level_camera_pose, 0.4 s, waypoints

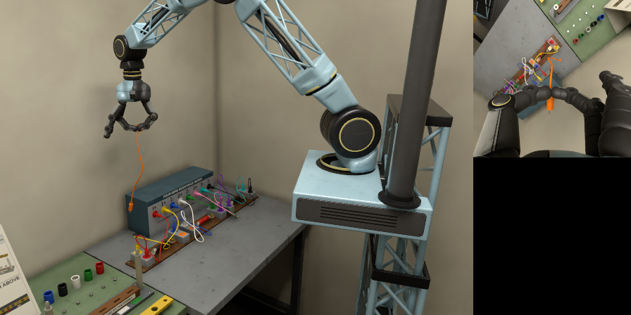R -347 334 1278, 0 100 0, -98 0 -17, 0, tips 0 -13 159, 30 96 176, 0 7 162, -30 95 176. Base. Camera 832, 0 32 95, 100 -1 0
R413584569500600500402500483000t500500500i500500500m500500500r500500500 B500500500

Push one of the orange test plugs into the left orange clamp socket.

R432582562501600500405501532000t500522484i500501500m500466472
